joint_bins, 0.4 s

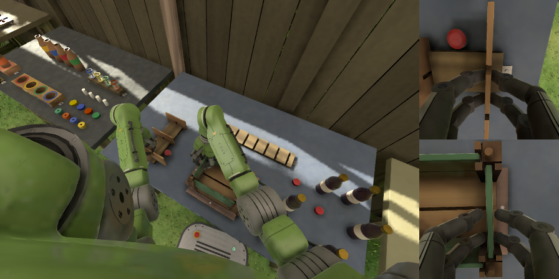R joints -42 9 45 46 140 136 95, 389 148 90, -22 5 -97, 20 98 1, 14, tips 19 -15 146, 18 15 145, -18 15 146, -18 -14 145. L joints 37 -31 74 56 42 -123 -6, 372 416 72, 0 0 -100, -98 20 0, 0, tips 19 6 146, 18 -9 146, -18 -9 146, -18 6 146. Torso joints 767. Base. Camera 98 24 799, 49 16 -85, 32 -95 0

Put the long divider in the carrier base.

128 127 131 128 126 131 126 36 128 126 129 128 129 129 128 129 129 128 127 129 128 128 130 128 129 126 129 0 128 128 128 128 128 128 128 128 128 128 128 128 128 128 128 128
